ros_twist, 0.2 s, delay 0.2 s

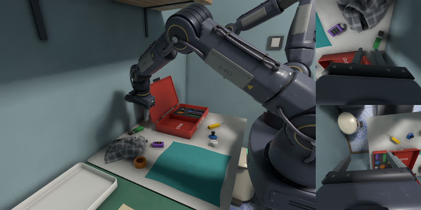R 329 -394 249, 0 0 -100, 0 100 0, 110. L 628 25 111, 16 -17 -97, 98 -11 18, 36. Base. Camera 190 631 451, 47 -81 -36, -87 -49 -4

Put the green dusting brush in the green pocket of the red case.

right_twist: {linear: {x: 0.000, y: 0.000, z: 0.000}, angular: {x: 0.00, y: 0.00, z: 0.00}}
right_gripper: {position: 0.110}
left_twist: {linear: {x: 0.106, y: -0.041, z: -0.076}, angular: {x: -0.01, y: -0.04, z: -0.30}}
left_gripper: {position: 0.036}
cmd_vel: {linear: {x: 0.000, y: 0.000}, angular: {z: 0.00}}
